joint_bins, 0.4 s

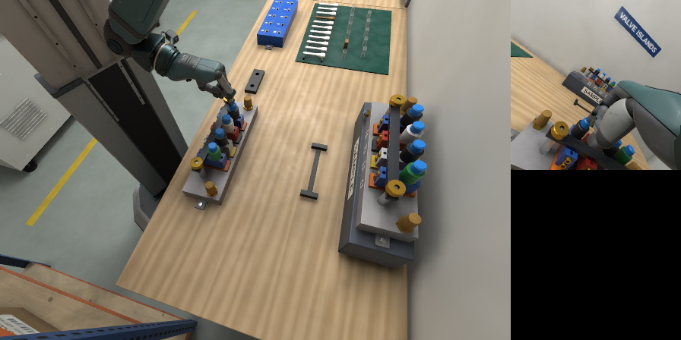R joints -24 90 136 -109 6, 331 142 123, 38 24 -89, 85 29 44, 0, tips 21 44 80, 18 46 124, 6 44 75. Torso joints 883. Base. Camera 679 -115 524, -37 34 -86, 73 68 -5

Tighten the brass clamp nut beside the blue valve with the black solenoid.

128 124 132 128 128 0 128 128 128 128 129 129 128 128 128 129 128 128 128
